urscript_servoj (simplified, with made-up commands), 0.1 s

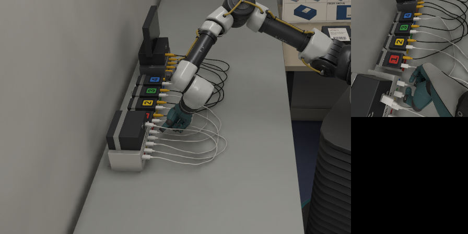R joints -13 122 92 -96 65 11, 479 -559 899, 67 -36 -65, -74 -43 -52, 5, tips 17 32 107, 18 62 108, 7 43 74, -10 40 66, -21 39 59. Torso joints 193. Base. Camera 1272 213 1815, -59 -52 -62, -61 79 -8
servoj([-0.2219, 2.1302, 1.6101, -1.6717, 1.1427, 0.1942])
rq_move(241)
set_thumb([0.017, 0.032, 0.107])
set_index([0.018, 0.062, 0.108])
set_middle([0.007, 0.043, 0.074])
set_ring([-0.010, 0.040, 0.066])
set_little([-0.021, 0.039, 0.059])
set_torso([0.193])
set_base([0.000, 0.000, 0.0000])

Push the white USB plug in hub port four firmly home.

servoj([-0.2484, 2.1393, 1.5988, -1.6636, 1.1189, 0.1973])
rq_move(240)
set_thumb([0.017, 0.031, 0.107])
set_base([0.000, 0.000, 0.0001])
